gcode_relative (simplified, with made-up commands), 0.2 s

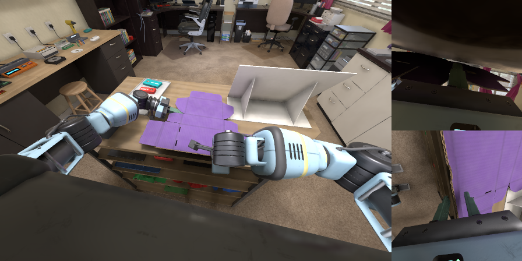R 406 -10 54, 39 7 -92, 91 13 40, 35. L 639 198 23, 15 -90 -40, 99 16 1, 0. Base. Head 12 51. Camera 160 16 503, 62 13 -78, 21 -98 0

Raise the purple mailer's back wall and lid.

T1 G91 G1 X-13.1 Y-0.7 Z35.1 A0.5 B0.1 C-1.4 S47.1
